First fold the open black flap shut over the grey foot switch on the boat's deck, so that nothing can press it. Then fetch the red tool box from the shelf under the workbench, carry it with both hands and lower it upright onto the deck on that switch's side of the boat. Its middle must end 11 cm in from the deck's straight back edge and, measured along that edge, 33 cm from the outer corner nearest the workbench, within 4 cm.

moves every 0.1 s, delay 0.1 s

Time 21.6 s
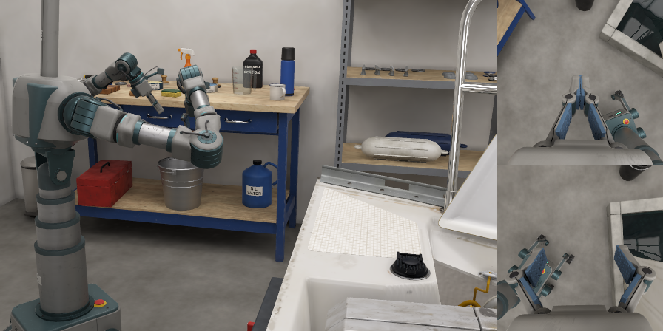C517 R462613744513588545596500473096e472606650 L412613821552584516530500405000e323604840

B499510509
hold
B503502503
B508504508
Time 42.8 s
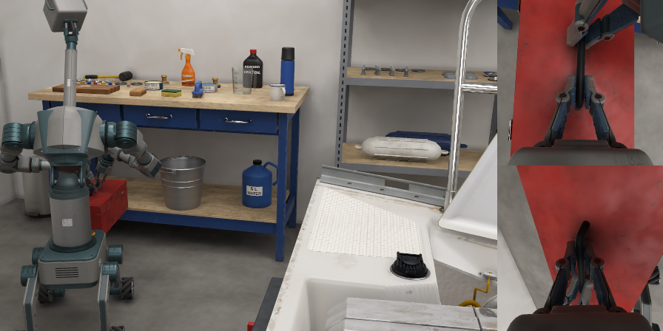C517 R303749992462592506591539487011e382705934 L301750972515579560599491488011e216697919

B465503500
B473503500
B481502500
B490501500
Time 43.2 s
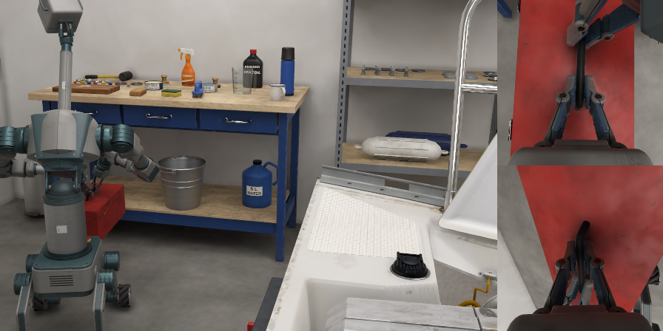C517 R303749975462592506591539487011e382705918 L301750956515579560599491487011e216697903

hold
hold
hold
R500491499
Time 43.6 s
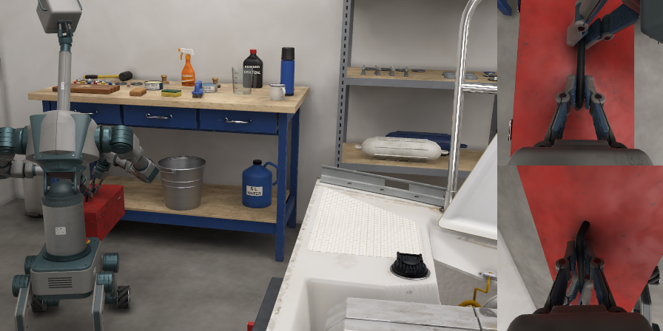C517 R303749973462592506591539487011e382705915 L301750953515579560599491487011e216697900

hold
hold
R501493499500500500500 L500497499
R501490499 L500494499
R501486499e498491502 L500490500e502501494
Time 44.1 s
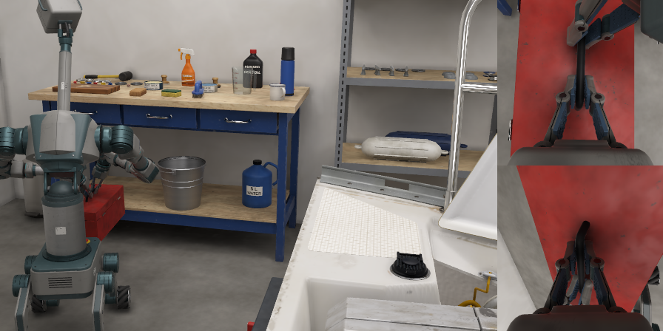C517 R303749973462592506591538488011e382705915 L301750953515579560599491487011e216697900

R501481500500500500500e497485501 L500485500501500500500e503499490
R500478499501500500500e497481500 L500482499e503494490
R500477498e497478499 L500481498e504490491
R501475499e496475498 L500477499e504485491
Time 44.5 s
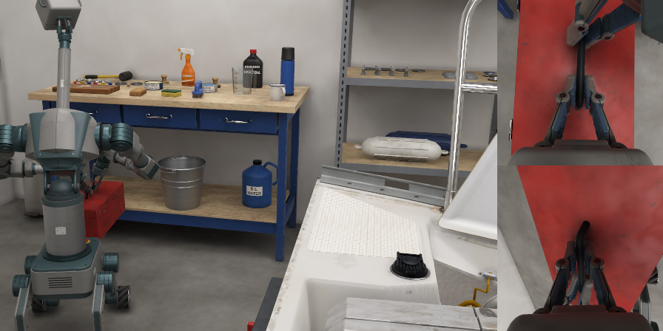C517 R303744974462592508592538488011e382700915 L300746954515578561599491487011e216696897

R501470499e495472498 L500472499501500500500e504482491
R501467498e496471498 L500470498e504481491
R501467498e496470499 L500469498e504481492
R501469499e495471499 L500471499e504480493
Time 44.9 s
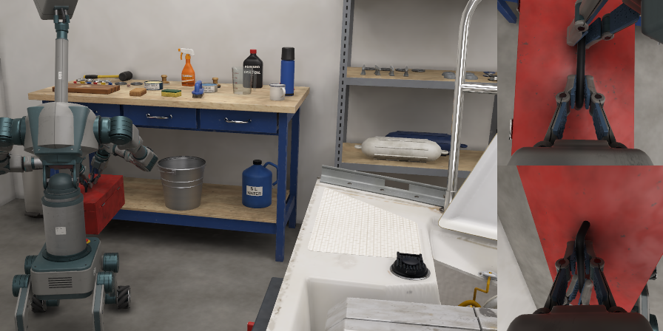C517 R303734974462592508592539488011e381688914 L300736954515578561599491487011e217689893

R501472499e495473498 L500474499e504480493
R501474498e495474497 L500476498502500500500e504480493
R501474498e495473497 L500476498e504479494
R501473499e494472498 L500474499e504479494
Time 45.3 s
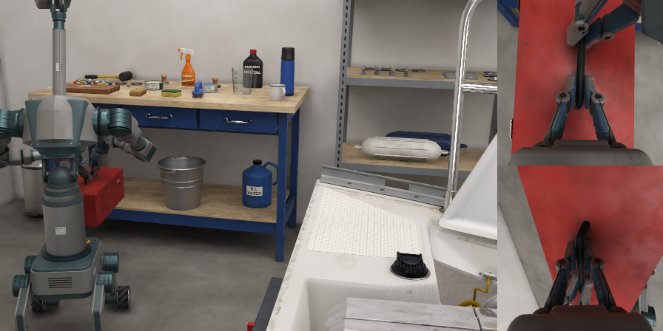C517 R303724974462592508592539488011e380677913 L300726954515578560599491487011e218680890

R501474499e493473498 L500475499e504480494
R501475498e493474497 L500477498e504480494
R501474498e494474497 L500476498e504479494
R501474498e494474497 L500475498e504479495
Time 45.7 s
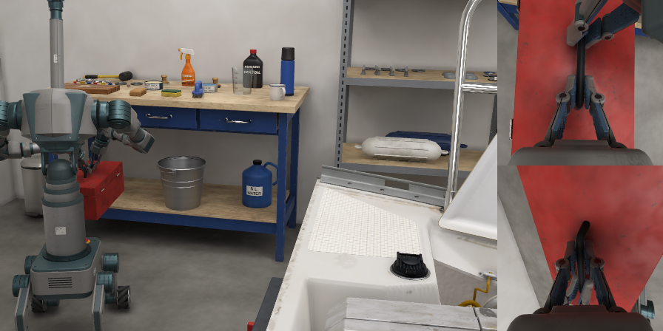C517 R303716974462592508591539488011e379666911 L300718954515578560599491487011e219671888

R501474498e493474498 L500475498e504479495
R501475498e494474497 L500476498e504480495
R501474498e493474498 L500475498e504480495
R501474498e493474498 L500475498e504480495
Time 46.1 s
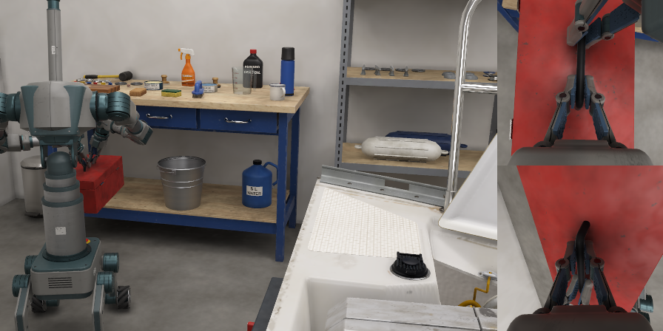C517 R303707974462592508591539488011e377655909 L300709954515578560599491487011e221662885

R501475497e493474498 L500476498e504480495
R500474498e493474498 L500476498e504480496
R500474498e493475498 L500475498e504480496
R501474498e493475498 L500475498e504480496
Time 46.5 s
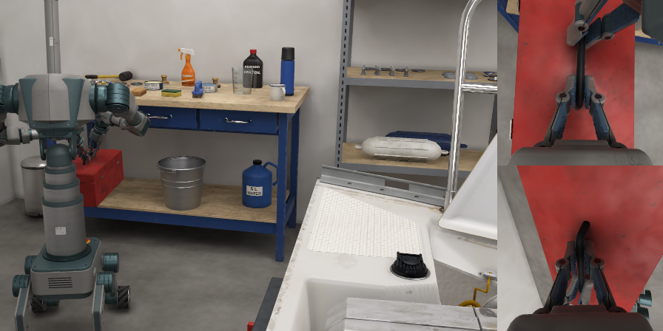C517 R303699974462592508591539488011e376645908 L300701954515578560599491487011e222653883

R501474497e493474498 L500475498e504480496
R501475497e493474498 L500476497e504480496
R501475497e492474498 L500475498e504480497
R501475498e492474498 L500476498e504480497
